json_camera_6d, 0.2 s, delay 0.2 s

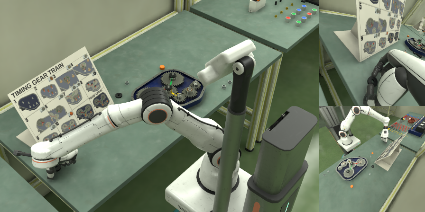R -415 255 1696, -14 71 69, 22 -65 72, 14, tips 24 41 153, 25 90 155, 9 63 90, -14 60 80, -31 59 73. Base. Camera 1322, 0 -74 -67
{"arm": {"position": [-0.415, 0.255, 1.696], "rotation": [-0.964, -0.258, 0.066, 0.224, -0.655, 0.722], "gripper": 0.014, "thumb": [0.024, 0.041, 0.153], "index": [0.025, 0.090, 0.155], "middle": [0.009, 0.063, 0.090], "ring": [-0.014, 0.060, 0.080], "little": [-0.031, 0.059, 0.073]}, "base": [0.000, 0.000, 0.000]}

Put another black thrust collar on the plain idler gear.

{"arm": {"position": [-0.414, 0.245, 1.688], "rotation": [-0.965, -0.255, 0.069, 0.225, -0.657, 0.720], "gripper": 0.000, "thumb": [0.025, 0.050, 0.152], "index": [0.026, 0.082, 0.153], "middle": [0.009, 0.064, 0.089], "ring": [-0.014, 0.061, 0.079], "little": [-0.030, 0.059, 0.073]}, "base": [0.000, 0.000, 0.000]}
